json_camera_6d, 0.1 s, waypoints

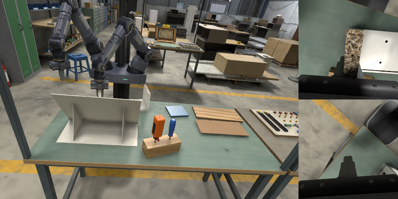R -572 -137 1129, -11 87 49, 69 -29 66, 0. L -335 -15 1172, -11 87 49, 97 -2 24, 16. Base. Camera 682, 11 -86 -49
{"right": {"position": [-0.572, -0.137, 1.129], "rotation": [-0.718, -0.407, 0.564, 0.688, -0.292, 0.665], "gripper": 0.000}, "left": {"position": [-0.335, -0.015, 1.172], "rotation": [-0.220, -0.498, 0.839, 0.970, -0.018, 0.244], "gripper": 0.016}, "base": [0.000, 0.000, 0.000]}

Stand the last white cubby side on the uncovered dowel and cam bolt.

{"right": {"position": [-0.572, -0.136, 1.129], "rotation": [-0.719, -0.400, 0.568, 0.687, -0.287, 0.668], "gripper": 0.000}, "left": {"position": [-0.338, 0.008, 1.186], "rotation": [-0.223, -0.502, 0.836, 0.969, -0.020, 0.247], "gripper": 0.000}, "base": [0.000, 0.000, 0.000]}
